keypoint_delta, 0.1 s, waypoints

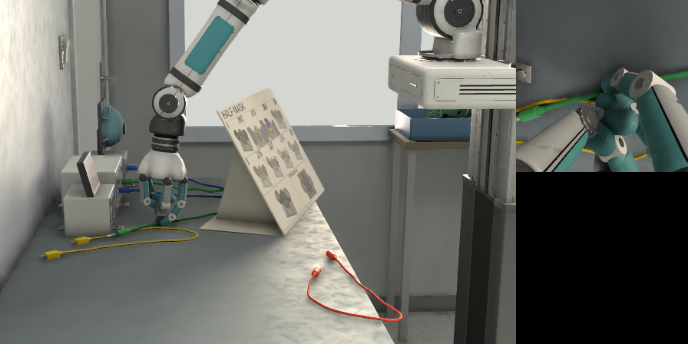R -212 499 1749, -11 99 -9, 84 5 -54, 21, tips 0 31 90, 13 -5 147, 9 12 147, 8 -5 125, 18 3 106. Base. Camera 515, 0 22 98, 100 -1 0

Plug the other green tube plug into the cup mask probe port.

R500501499495501503503501498t500497510i498501499m500499500r501492490l503505489 B500500500
